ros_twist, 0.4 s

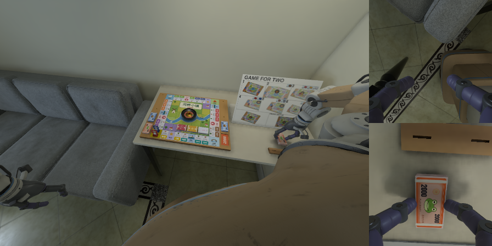R 141 -721 29, 0 0 -100, 62 79 0, 35, tips 0 -26 146, 0 25 146. L 384 348 107, 0 0 -100, 1 -100 0, 43, tips 0 30 146, 0 -30 147. Base. Camera 85 -40 637, 55 -31 -78, -49 -87 0

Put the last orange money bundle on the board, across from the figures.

right_twist: {linear: {x: 0.036, y: 0.069, z: 0.160}, angular: {x: 0.00, y: 0.00, z: 0.00}}
right_gripper: {position: 0.020}
right_thumb: {thumb_x: 0.000, thumb_y: 0.000, thumb_z: 0.000}
right_index: {index_x: 0.000, index_y: 0.000, index_z: 0.000}
left_twist: {linear: {x: 0.000, y: 0.000, z: 0.000}, angular: {x: 0.00, y: 0.00, z: 0.00}}
left_gripper: {position: 0.044}
left_thumb: {thumb_x: 0.000, thumb_y: 0.000, thumb_z: 0.000}
left_index: {index_x: 0.000, index_y: 0.000, index_z: 0.000}
cmd_vel: {linear: {x: 0.000, y: 0.000}, angular: {z: 0.000}}
